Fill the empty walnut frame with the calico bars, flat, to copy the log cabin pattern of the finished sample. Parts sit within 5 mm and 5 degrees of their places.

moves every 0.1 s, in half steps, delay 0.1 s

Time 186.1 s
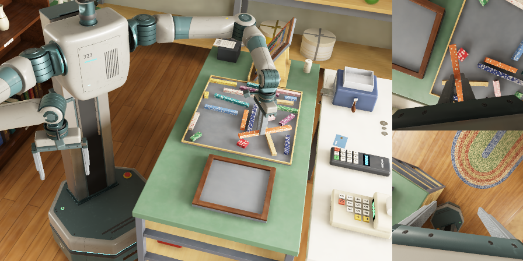C540 R408769512499600500402499478128e325718512 L583811625501600500474500597018e560731707

L418508393499548497500
L409516402499548497500
L406526412499546497500
L411538423501542498500
L423548436500536500500
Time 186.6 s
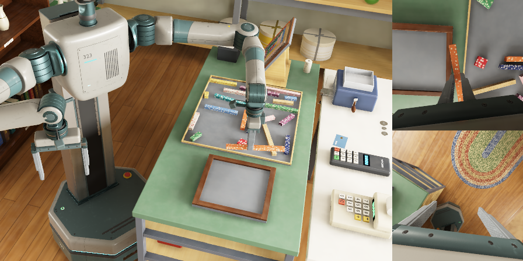C540 R408769512499600500402499478128e325718512 L568814603503600500508500600018e562732687

L444552456500524500500
L463548472
L480534490
hold
hold
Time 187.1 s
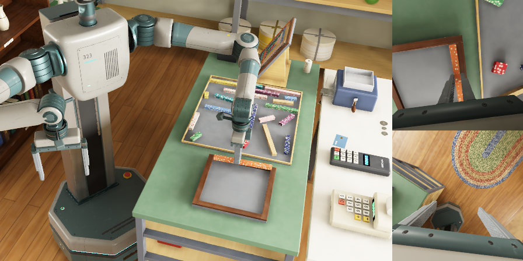C540 R408769512499600500402500478128e325718512 L557823593504600500524500597018e561737677

hold
L499498502
hold
L500498500
L499496497
L499502497
L498510499e498502490
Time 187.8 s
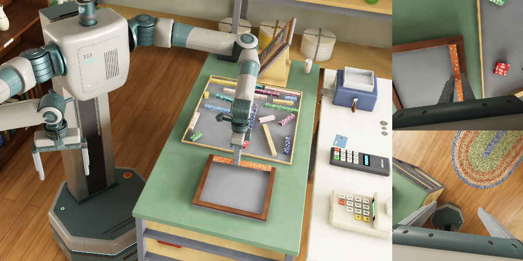C540 R408769512499600500402500478128e325718512 L557824593504600499524500597018e561738677

L497514501e498504490
L494510504e499500493
L494506504
L495502502499502502500
L496502503500502504500
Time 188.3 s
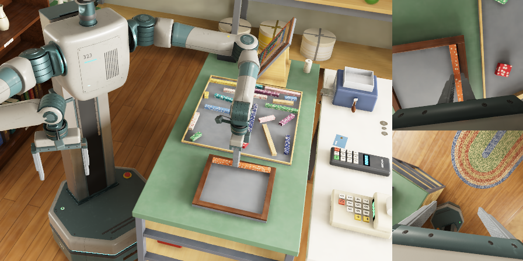C540 R408769512499600500402500478128e325718512 L556826593504600499524500597018e560738676

L496504503501500507500
L497506505
L500504509503500504500
L500504509
hold
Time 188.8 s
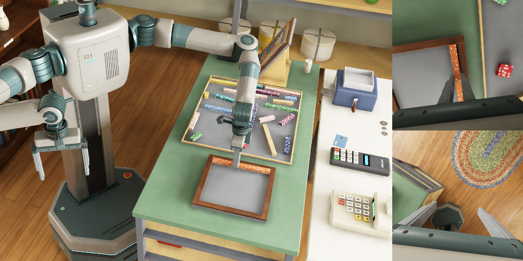C540 R408769512499600500402500478128e325718512 L556827593501600500524500597018e560739676

hold
L498498504
hold
hold
L498498504500500500511
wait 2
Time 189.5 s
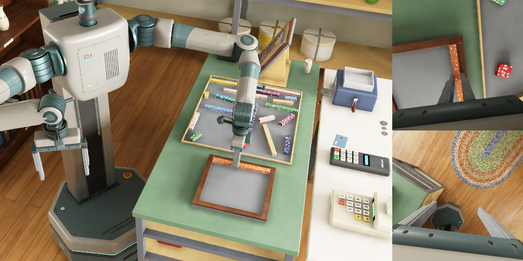C540 R408769512499600500402500478128e325718512 L556828593500600500524500597020e560739676

hold
L500492500
L500484500
L504470502
L508458506
